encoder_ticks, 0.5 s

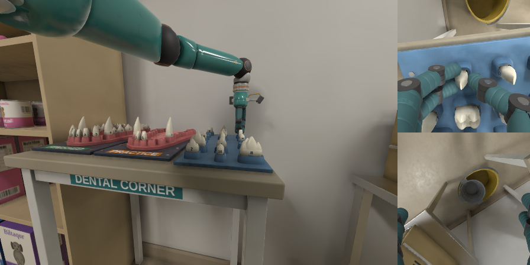R joints 142 58 -79 102 121 -98 -13, 433 -72 196, 0 0 -100, 0 100 0, 126, tips 0 -75 146, 12 74 147, -12 74 147. L joints 118 64 -89 59 -75 87 -136, 647 333 21, 0 -1 -100, -91 -41 0, 8, tips 0 13 146, 12 -11 147, -12 -13 147. Torso joints 377. Base. Head 46 8. Camera 159 66 88, 69 71 -14, 72 -70 0
3668,2711,1154,3204,3424,935,1899,126,0,-75,146,12,74,147,-12,74,147,3386,2780,1035,2719,1191,3036,497,8,0,13,146,12,-11,147,-12,-13,147,377,0,0,2048,2569,2142

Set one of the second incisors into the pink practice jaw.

3669,2711,1154,3204,3424,935,1899,126,0,-75,146,12,74,147,-12,74,147,3452,2805,1049,2724,1196,3116,551,0,0,8,144,12,-9,146,-12,-10,146,377,0,0,2048,2569,2142
